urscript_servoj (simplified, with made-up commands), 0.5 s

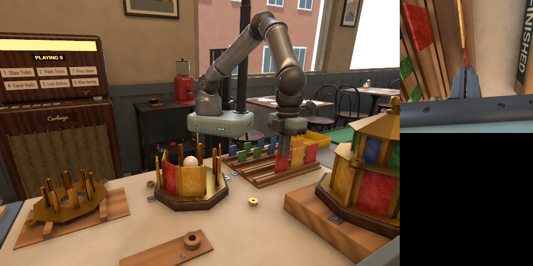R joints -78 46 -40 94 35 53 62, 391 432 86, 0 0 -100, 60 80 0, 2. Torso joints 535. Base. Camera 1059 485 362, -84 -45 -32, -46 89 -2
servoj([-1.3645, 0.7973, -0.6933, 1.6484, 0.6159, 0.9228, 1.0789])
rq_move(251)
set_torso([0.535])
set_base([0.000, 0.000, 0.0000])

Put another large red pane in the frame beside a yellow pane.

servoj([-1.4048, 0.7214, -0.7648, 1.6101, 0.5638, 1.0394, 1.1144])
rq_move(255)
set_torso([0.536])
set_base([0.000, 0.000, -0.0002])
